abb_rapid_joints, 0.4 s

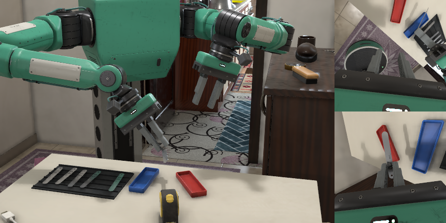R joints 88 52 -97 108 -107 44 -86, 651 -172 95, 46 43 -77, -36 -71 -61, 12. L joints 86 16 -76 79 -83 87 -125, 636 -38 185, -9 -33 -94, -11 -93 34, 36. Torso joints 561. Camera 1596 -636 514, -85 43 -30, 46 89 -1
T_ROB_R: MoveAbsJ [87.7,52.3,-97.3,108.2,-106.7,43.8,-86.3], vmax, fine, tool0;
T_ROB_R: g_MoveTo 12.0;
T_ROB_L: MoveAbsJ [86.4,15.9,-75.8,78.5,-82.7,87.3,-124.8], vmax, fine, tool0;
T_ROB_L: g_MoveTo 35.8;
Set_torso [560.6];

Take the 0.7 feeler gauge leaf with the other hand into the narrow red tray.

T_ROB_R: MoveAbsJ [82.4,50.1,-92.7,104.1,-98.0,28.5,-98.6], vmax, fine, tool0;
T_ROB_R: g_MoveTo 8.2;
T_ROB_L: MoveAbsJ [83.0,14.0,-73.4,73.0,-81.1,83.2,-131.9], vmax, fine, tool0;
